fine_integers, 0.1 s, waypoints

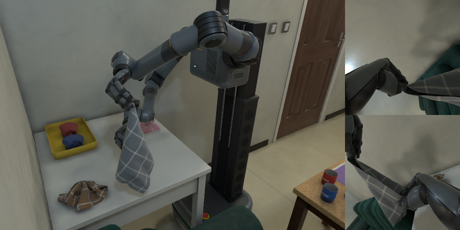R 585 179 948, -11 97 -19, 99 12 1, 0, tips 15 41 124, 24 49 124, 6 50 126, -13 48 121. L 611 229 1139, -19 81 -55, -86 -41 -31, 0, tips 14 -42 123, 24 -50 125, 6 -49 126, -13 -48 121. Base. Camera 860 925 1477, -46 -76 -46, -86 51 0
58508,17858,94837,-12515,-14182,-10411,0,1458,4119,12385,2361,4871,12435,560,5049,12599,-1261,4761,12129,61085,22897,113868,-20107,10519,7979,0,1436,-4207,12316,2373,-5011,12482,560,-4944,12569,-1263,-4789,12128,0,0,0

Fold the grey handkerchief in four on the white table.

58520,17209,95151,-12838,-14666,-10275,55,2242,8045,10187,2185,2697,11275,560,3659,11793,-1296,4752,12130,60960,23268,113869,-20410,10816,7520,0,2283,-7943,10203,2178,-2572,11198,560,-3633,11843,-1265,-4811,12127,1,4,6
